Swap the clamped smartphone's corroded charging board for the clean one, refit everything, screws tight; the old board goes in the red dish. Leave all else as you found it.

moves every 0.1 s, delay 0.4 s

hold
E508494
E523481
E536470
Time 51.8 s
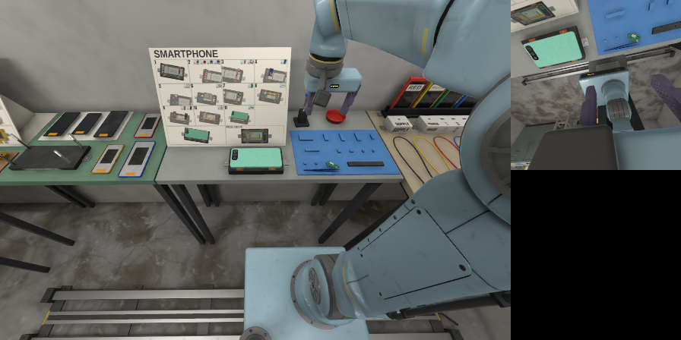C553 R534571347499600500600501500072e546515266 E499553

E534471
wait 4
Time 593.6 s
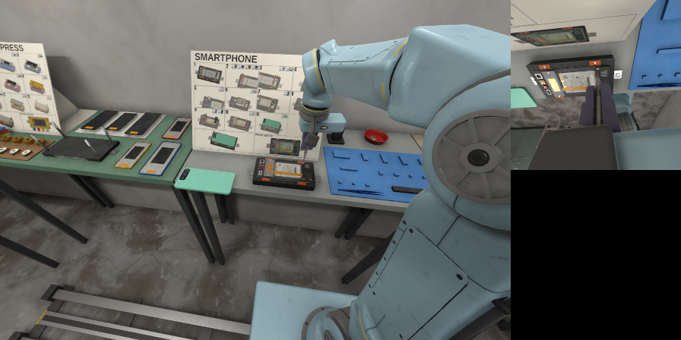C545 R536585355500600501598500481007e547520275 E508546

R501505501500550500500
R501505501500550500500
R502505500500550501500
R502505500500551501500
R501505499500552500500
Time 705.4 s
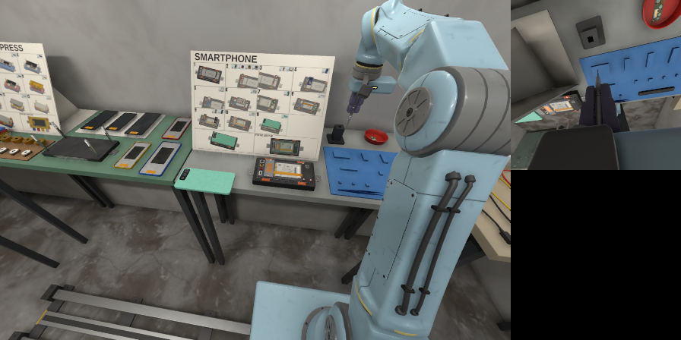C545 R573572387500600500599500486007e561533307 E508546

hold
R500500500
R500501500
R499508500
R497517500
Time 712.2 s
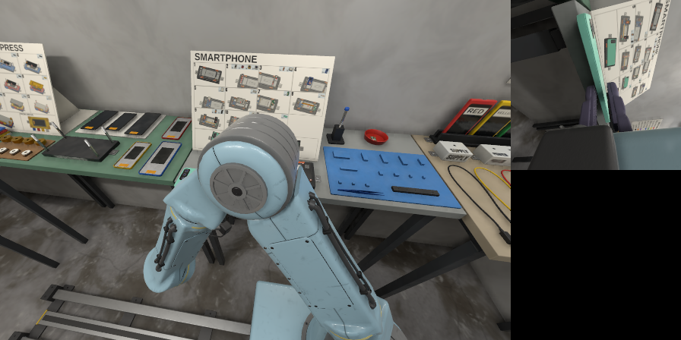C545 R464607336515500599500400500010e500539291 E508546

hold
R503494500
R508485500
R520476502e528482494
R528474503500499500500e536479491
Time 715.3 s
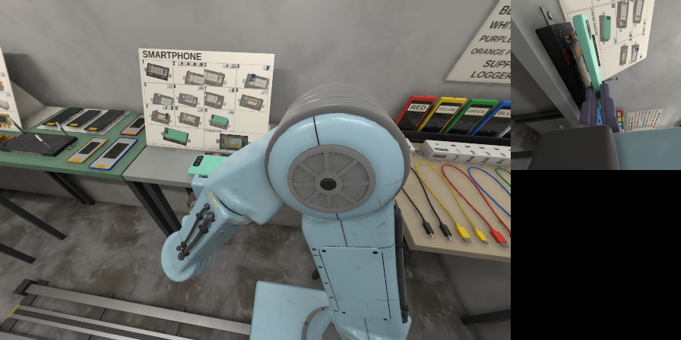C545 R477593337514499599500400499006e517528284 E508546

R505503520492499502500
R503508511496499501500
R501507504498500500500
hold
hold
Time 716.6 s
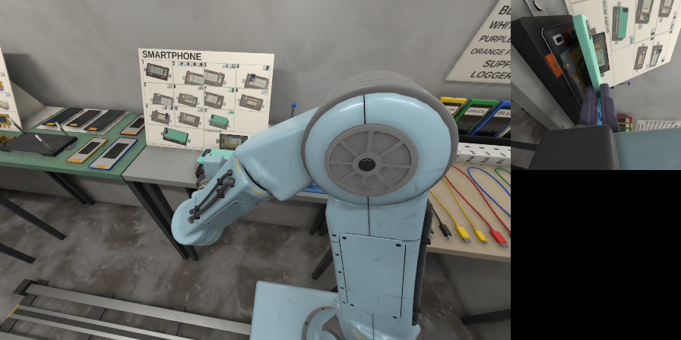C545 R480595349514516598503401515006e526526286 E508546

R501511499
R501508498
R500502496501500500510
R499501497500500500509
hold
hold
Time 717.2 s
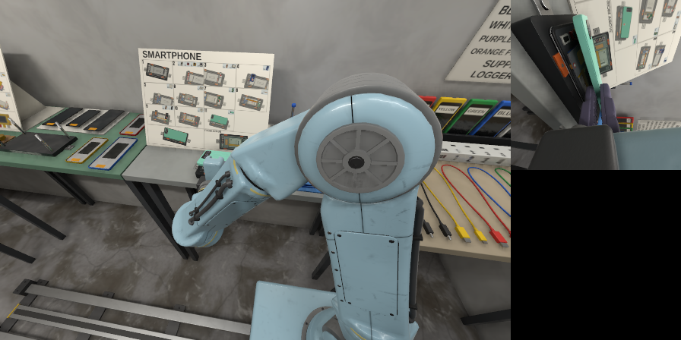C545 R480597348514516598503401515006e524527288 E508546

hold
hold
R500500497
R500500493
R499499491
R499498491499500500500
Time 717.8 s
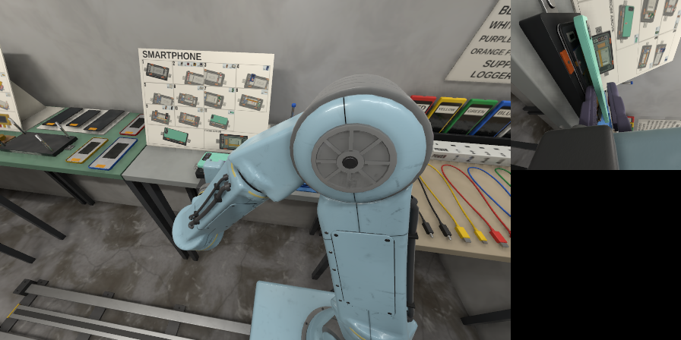C545 R479598348514515598503401515016e524527288 E508546

R499494492494500500500
R501490493487500501500
R503490498480500502500
R504492503475500503500
R504494505474500504500
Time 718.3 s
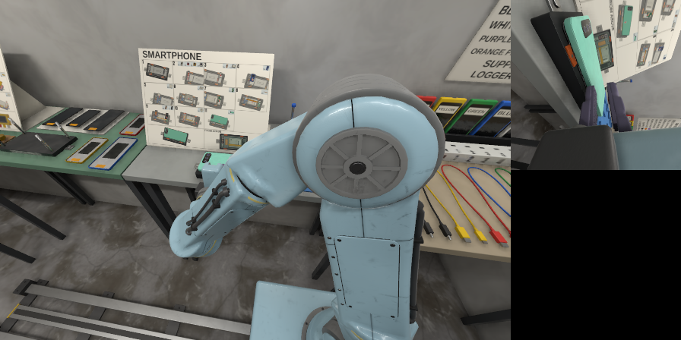C545 R479597344514517598503401517016e524527286 E508546

R504494505474500504500
R504495506474500504485
R505498508473500504500
R505501509472501504500
R506503511470500504500
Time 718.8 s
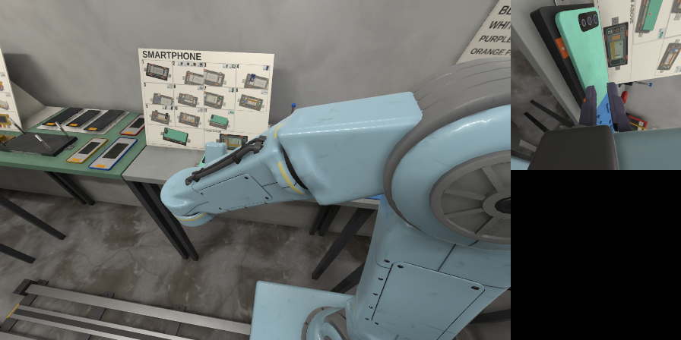C545 R481593344512555582508417555016e537521275 E508546

R506504512469500504500e510509537
R507505512469500504500
R507505511470500504500
R505504508476500504500
R503502506484500502500
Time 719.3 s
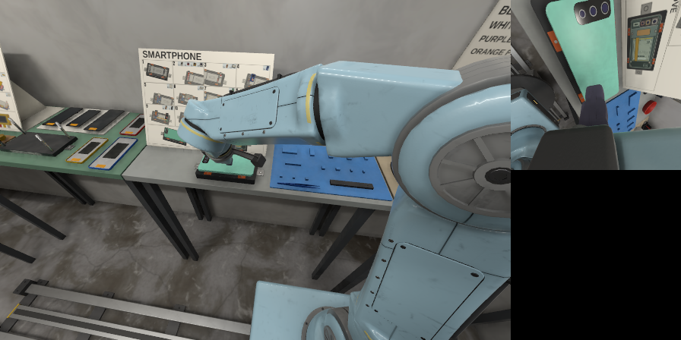C545 R484592350506592538513462591000e543522283 E508546

R502501503492500501500
hold
hold
hold
R491505501
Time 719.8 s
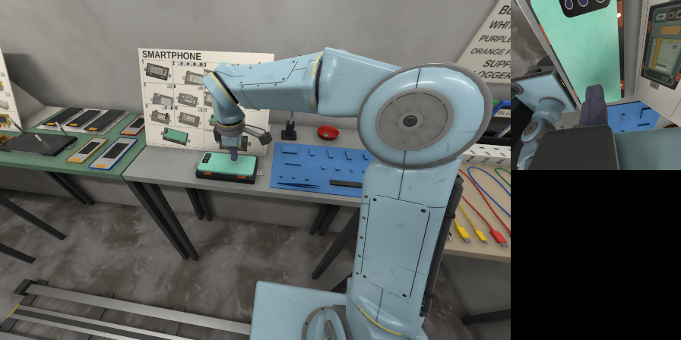C545 R486594354500600501514499599000e546528299 E508546

R483510501
R484512501
R492511501
R497510501
R499508500
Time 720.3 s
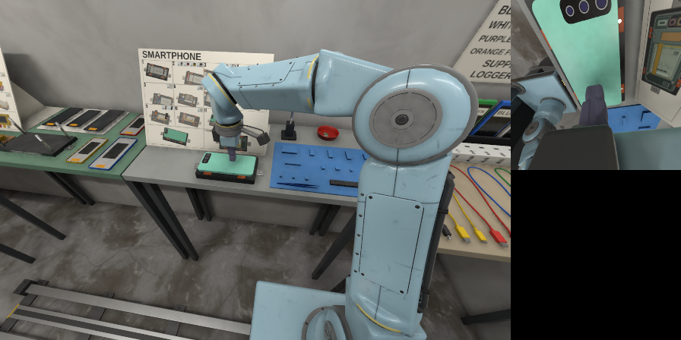C545 R483595354500600501514499599000e545529301 E508546

R499511500499500500500
R499514500
hold
hold
R499504500
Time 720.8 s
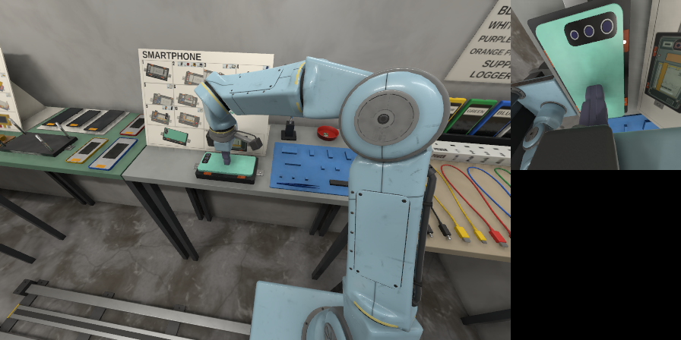C545 R480599355500600501514499599000e542531304 E508546

R500494499499501500540
R503476493500507500540
R508460486500513500540
R511456480500517500540
R512459479500519500538
R510467482500516500500
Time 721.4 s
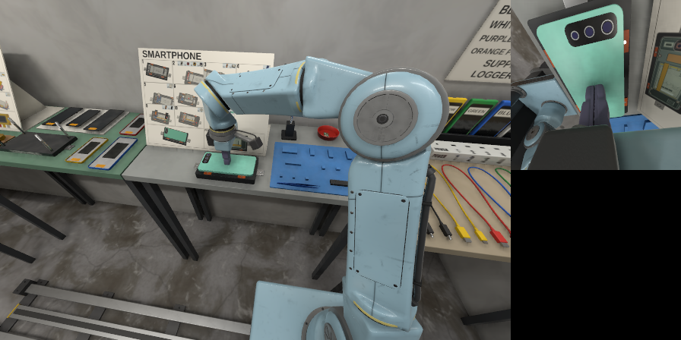C545 R481597354500600500516500599013e543530301 E508546

R507479489500511500500
R503490495
hold
hold
hold
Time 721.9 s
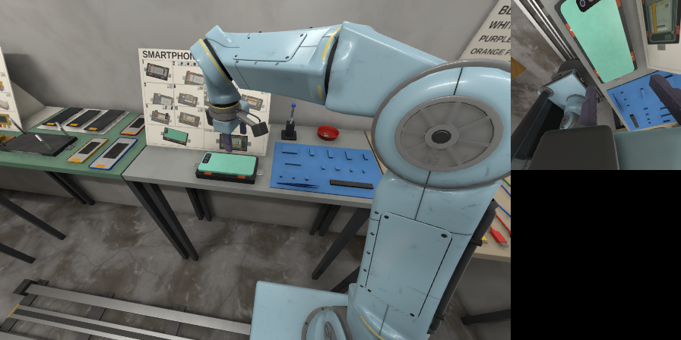C545 R485577345500600501542500591072e544524288 E508546

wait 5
R500500500500501500500
hold
hold
hold
hold
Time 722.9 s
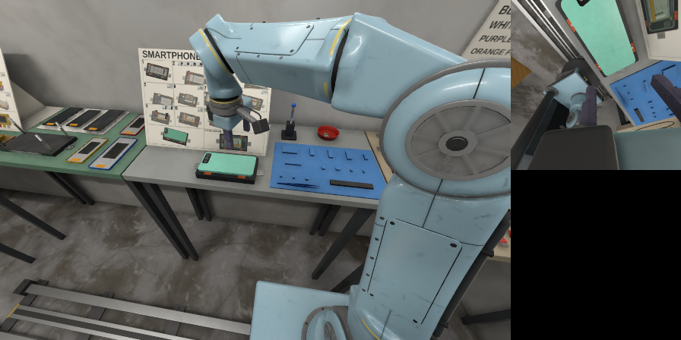C545 R486575343500600500547500589072e544523286 E508546

hold
hold
hold
hold
hold
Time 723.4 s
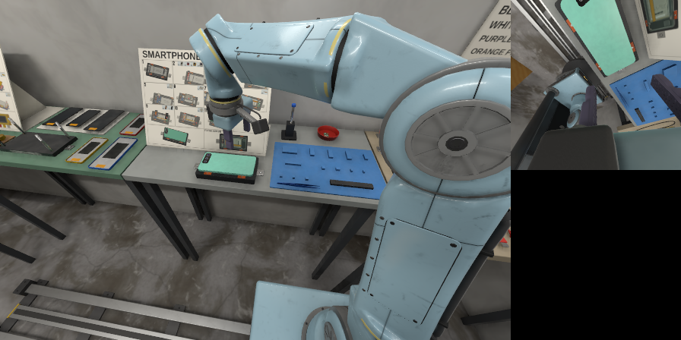C545 R486575343500600500547500588072e544523286 E508546

hold
hold
hold
hold
hold
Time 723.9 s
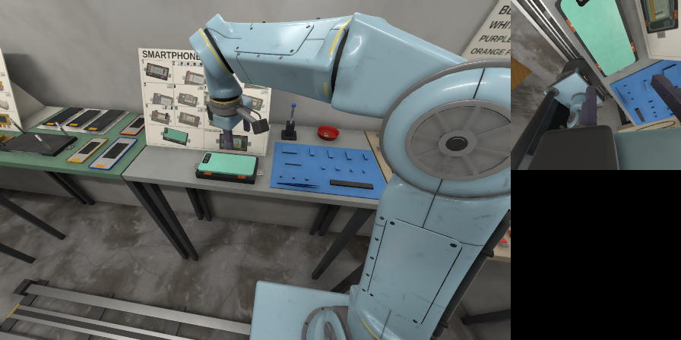C545 R486575343500600500547500588072e544523286 E508546

done
